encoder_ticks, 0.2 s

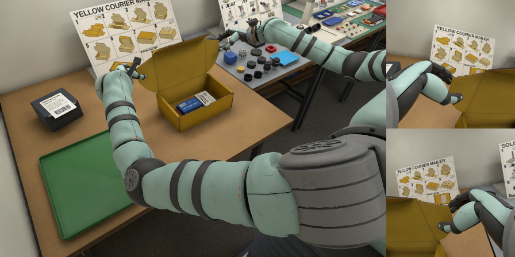R joints 46 36 -20 78 66 -45 71, 687 -170 172, 28 80 -53, 94 -33 0, 32, tips 13 18 104, 18 61 106, 4 63 105. L joints 54 34 -23 64 84 -44 51, 709 155 172, 18 -83 -53, -98 -21 -1, 32, tips 13 -18 105, 18 -62 105, 3 -63 105. Torso joints 231. Base. Camera 49 453 647, 55 -43 -72, -62 -79 0
2573,2453,1821,2934,2796,1534,2859,32,13,18,104,18,61,106,4,63,105,2658,2433,1790,2779,2998,1547,2624,32,13,-18,105,18,-62,105,3,-63,105,231,0,0,2048

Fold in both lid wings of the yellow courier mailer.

2580,2451,1815,2924,2813,1538,2839,31,13,19,104,18,58,106,4,61,105,2660,2429,1788,2776,3001,1546,2619,30,13,-20,105,18,-60,105,3,-62,105,231,0,0,2048
